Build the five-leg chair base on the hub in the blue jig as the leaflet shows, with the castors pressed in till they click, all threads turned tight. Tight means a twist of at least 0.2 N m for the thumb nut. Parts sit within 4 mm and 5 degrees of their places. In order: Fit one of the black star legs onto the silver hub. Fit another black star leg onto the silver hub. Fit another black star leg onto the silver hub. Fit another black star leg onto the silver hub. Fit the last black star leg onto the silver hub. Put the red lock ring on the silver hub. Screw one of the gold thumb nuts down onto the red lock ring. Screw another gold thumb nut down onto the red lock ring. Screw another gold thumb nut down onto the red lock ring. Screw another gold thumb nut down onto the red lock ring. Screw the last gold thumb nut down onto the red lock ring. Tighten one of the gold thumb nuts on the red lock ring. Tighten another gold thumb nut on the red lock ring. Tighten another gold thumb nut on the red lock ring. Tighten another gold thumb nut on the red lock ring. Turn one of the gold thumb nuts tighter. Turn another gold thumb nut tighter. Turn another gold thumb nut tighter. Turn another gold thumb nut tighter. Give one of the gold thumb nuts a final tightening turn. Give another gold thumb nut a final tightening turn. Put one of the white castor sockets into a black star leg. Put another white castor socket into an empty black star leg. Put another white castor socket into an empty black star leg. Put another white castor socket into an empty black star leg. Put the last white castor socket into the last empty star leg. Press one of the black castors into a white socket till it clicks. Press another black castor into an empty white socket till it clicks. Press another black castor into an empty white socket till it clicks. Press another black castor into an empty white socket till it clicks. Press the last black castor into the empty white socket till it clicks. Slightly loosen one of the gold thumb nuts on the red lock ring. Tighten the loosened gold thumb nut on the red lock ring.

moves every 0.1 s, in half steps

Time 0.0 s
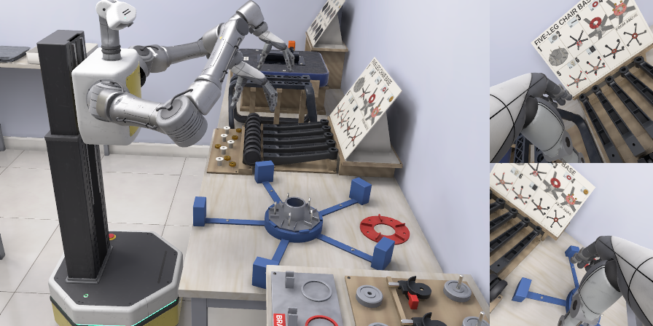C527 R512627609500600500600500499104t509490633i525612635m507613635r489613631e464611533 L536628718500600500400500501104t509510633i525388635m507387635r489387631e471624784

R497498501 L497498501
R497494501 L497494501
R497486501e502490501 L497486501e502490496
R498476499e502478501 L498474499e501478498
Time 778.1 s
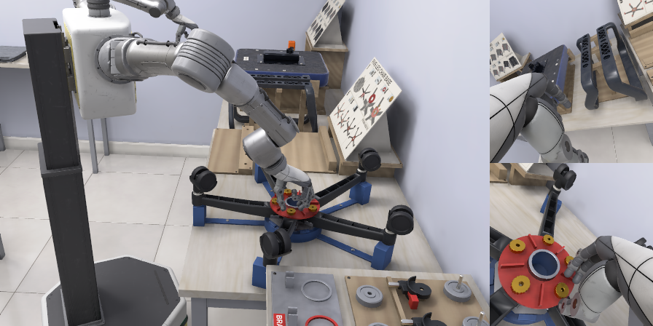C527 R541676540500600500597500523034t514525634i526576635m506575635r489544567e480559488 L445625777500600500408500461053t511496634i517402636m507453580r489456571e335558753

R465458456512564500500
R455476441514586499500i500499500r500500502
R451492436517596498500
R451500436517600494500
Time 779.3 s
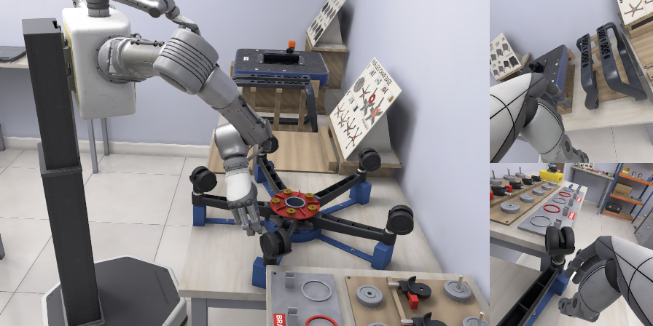C527 R514669503535593493480500402032t515527634i526575635m506575635r489543571e474559484 L445625777500600500408500461053t511496634i517402636m507453580r489456571e335558753

R483508481497534496500
R491506488499516497500
hold
hold
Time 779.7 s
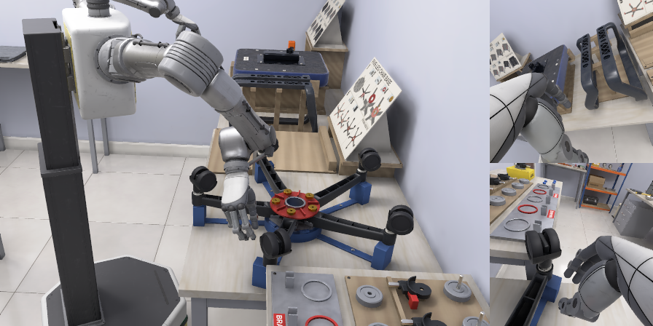C527 R511670500535593487465500406032t515527634i526575635m506575635r489543571e476560485 L445625777500600500408500461053t511496634i517402636m507453580r489456571e335558753

hold
R503510499t500502500i500498500m500497500
R505520498t501504500i500497500m500496500
R506526497499500502500m500496500
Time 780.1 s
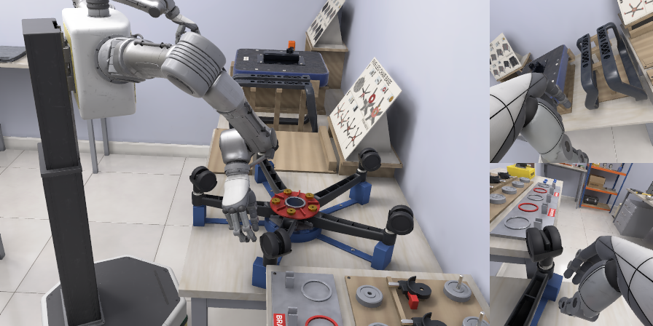C527 R512672500535593487465500406029t515528634i526573635m506573635r489543571e478562486 L445625777500600500408500461053t511496634i517402636m507453580r489456571e335558753

R507524495t501503500i500497500m500496500
R509522496t500503500i500497500m500496500
R509520496i500497500m500496500
R508516498t500503500i500497500m500496500
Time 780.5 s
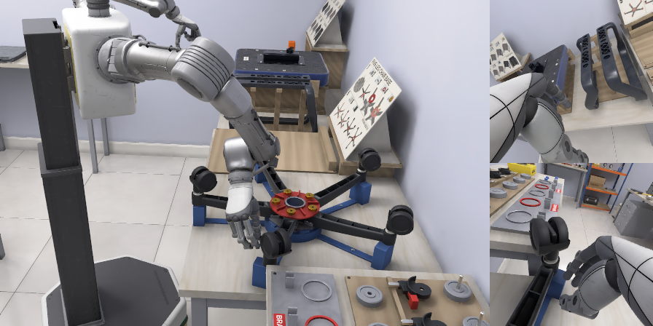C527 R514678499534593487465500406021t516532634i526570635m506568635r489543571e482564488 L445625777500600500408500461053t511496634i517402636m507453580r489456571e335558753

R507512495t500503500i500497500m500496500
R509508496t500503500i500497500m500496500
R509506496t500503500i500496500m500496500
Rt500503500m500496500
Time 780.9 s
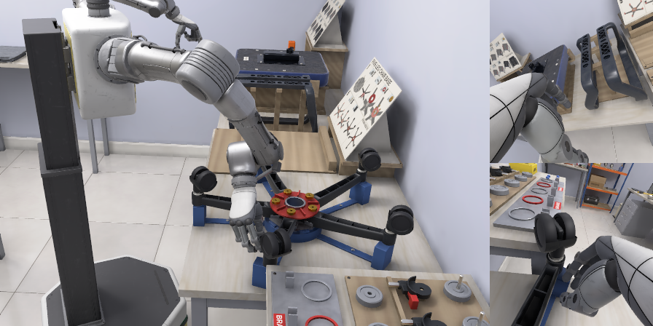C527 R517680499534593487465500406013t516535634i526566635m506563635r489543571e484566489 L445625777500600500408500461053t511496634i517402636m507453580r489456571e335558753

Rt500503500i500496500m500496500
R498498499t500503500i500496500m500496500
Rt500503500i500496500m500495500
Rt500503500i500496500m500496500
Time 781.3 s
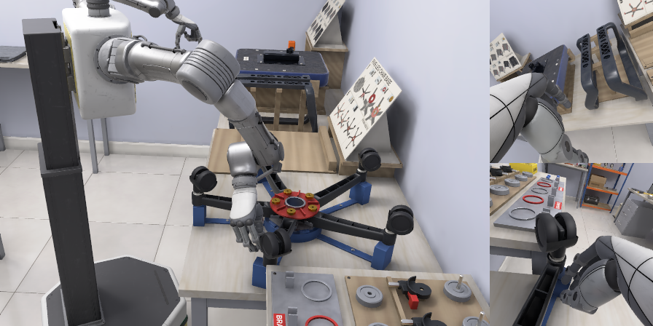C527 R517680499534593487465500406005t517539634i526561635m506558635r489543571e484566489 L445625777500600500408500461053t511496634i517402636m507453580r489456571e335558753

Rt500503500i500496500
Rt501503500i500496500
R504498497t501503500i499496500
R507498495t501503500
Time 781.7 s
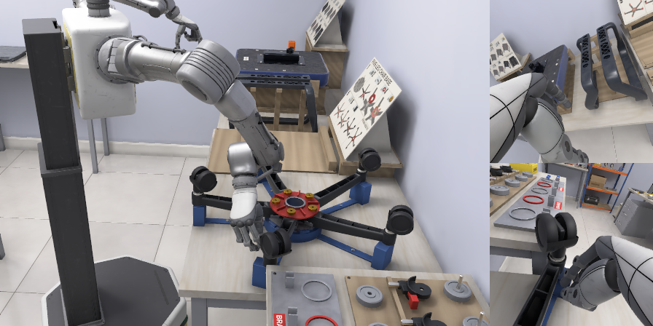C527 R517680498535593487465500406000t517542634i526557635m506555635r489543571e484566489 L445625777500600500408500461053t511496634i517402636m507453580r489456571e335558753

R509498496t500503500
R509498496t500502499m500499499
Rt501514494i498492497m500493496r500500498
Rt503527487i497486494m499486493r500500497
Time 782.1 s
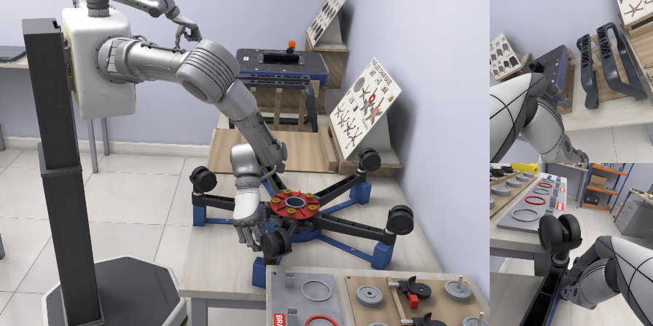C527 R519680498534593487465500406000t518545633i525555635m506554634r489543571e484566489 L445625777500600500408500461053t511496634i517402636m507453580r489456571e335558753

R503500499t502520491i498489495m499490495r500500497
Rt501510497i499493498m500496499r500500497
R504498500499500497500t500499500i499498499m501503501r500500497
R505498498t500498500i499499500m500504502r500500497
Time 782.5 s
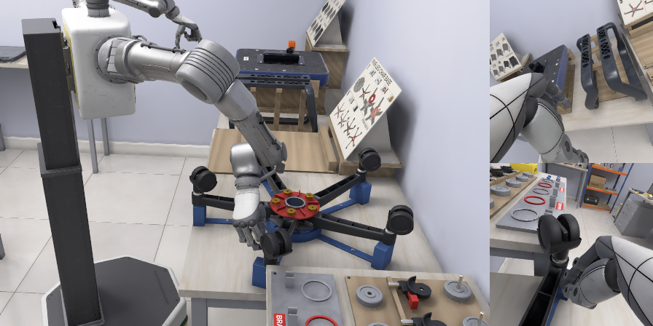C527 R518680498534593487465499406000t518546633i526555635m507550633r489543567e484566489 L445625777500600500408500461053t511496634i517402636m507453580r489456571e335558753

R508500498t500500499r500501497
R508500498t500501500i500499500
Rr500501499
R506500497r500501501
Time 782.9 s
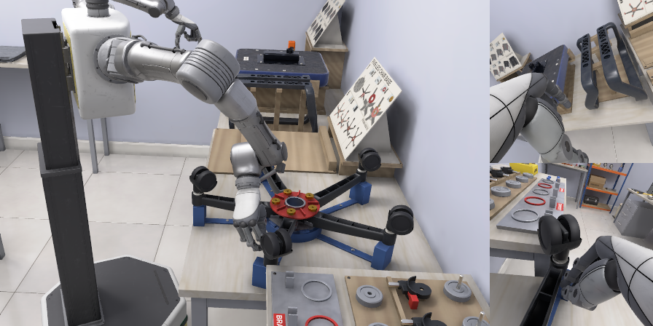C527 R519680498534593486465499406000t517544634i525554635m506553634r489545565e484566489 L445625778500600500408500461053t511496634i517402636m507453580r489456571e335558753

Rr500500501
Rm501500500
R509500496
R511500497
R511500497i501500500
hold
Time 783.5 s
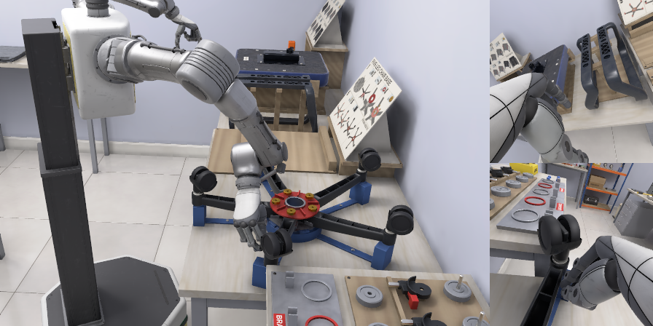C527 R519680497534593486465499406000t517543634i525554635m507553634r489545565e484566489 L445625778500600500408500461053t511496634i517402636m507453580r489456571e335558753

R511500497
hold
hold
R514500496t500502499
R516500495i501501500
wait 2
